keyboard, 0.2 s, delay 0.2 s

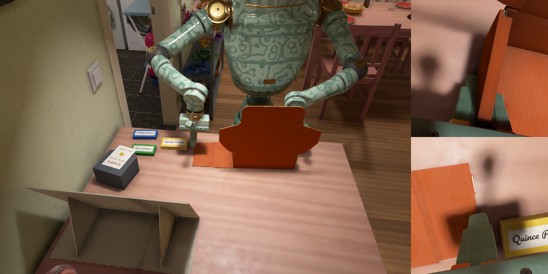R -56 765 916, -8 99 -11, -100 -8 -1, 0. L 335 806 883, 0 92 -40, -100 2 4, 9. Base. Camera 826, -1 63 78, 100 1 0

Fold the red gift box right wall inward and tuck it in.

R> a1 f1 i1 L> x2
